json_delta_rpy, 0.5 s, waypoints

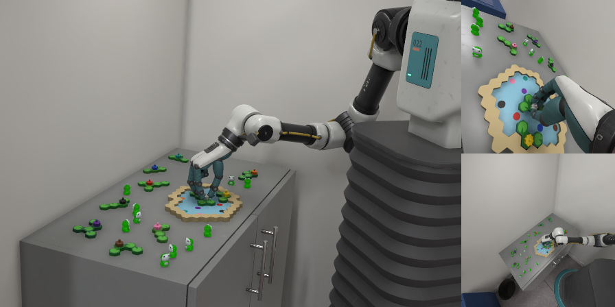R 425 -333 29, 4 5 -100, 100 -2 4, 9, tips 14 31 124, 24 55 126, 6 55 125, -10 43 56, -22 42 51. Base. Camera 895 1029 607, -35 -89 -31, -94 34 7

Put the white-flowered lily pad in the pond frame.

{"arm": {"position": {"x": -2.5, "y": -41.4, "z": 16.5}, "rotation": {"roll": -0.1, "pitch": 0.4, "yaw": -10.4}, "grip": 0.41, "thumb": {"thumb_x": 1.0, "thumb_y": -13.8, "thumb_z": 0.2}, "index": {"index_x": 0.0, "index_y": 18.6, "index_z": -1.0}, "middle": {"middle_x": 0.0, "middle_y": 16.9, "middle_z": 0.1}, "ring": {"ring_x": 0.0, "ring_y": -2.0, "ring_z": 6.0}, "little": {"little_x": 1.0, "little_y": -2.0, "little_z": 5.0}}}
